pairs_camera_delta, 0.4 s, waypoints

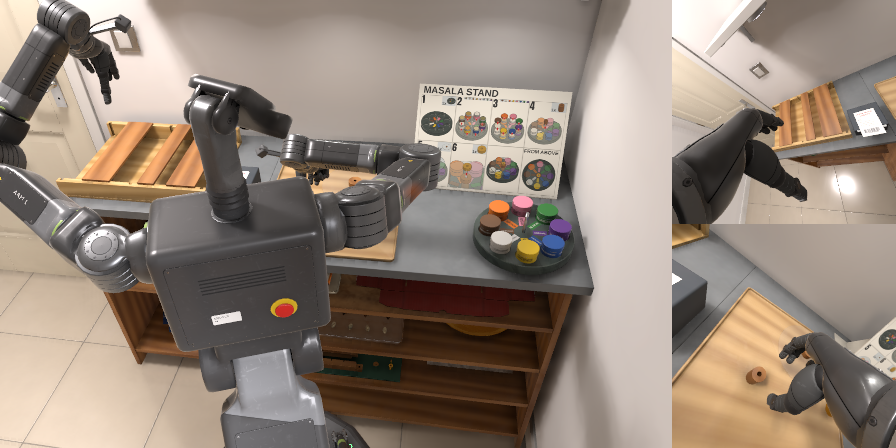R -74 -100 1586, 5 75 65, 29 -64 71, 59, tips 15 10 124, 24 84 126, 6 84 125, -10 41 65, -22 40 59. L -513 -313 1284, 5 75 66, 18 65 -74, 96, tips 15 12 123, 21 -106 124, 4 -106 125, -13 -107 122, -28 -104 102. Base. Camera 1053, -5 -75 -66

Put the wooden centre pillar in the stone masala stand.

R: position x=-22 y=+10 z=+16 rotation rx=+0.3 ry=-1.6 rz=-1.2 grip=-1 thumb thumb_x=+0 thumb_y=+0 thumb_z=+0 index index_x=+0 index_y=+0 index_z=+0 middle middle_x=+0 middle_y=+0 middle_z=+0 ring ring_x=+0 ring_y=+0 ring_z=-1 little little_x=+0 little_y=+0 little_z=-1 | L: position x=+0 y=+0 z=-1 | base forward=+0 left=+0 turn_left=+0.0
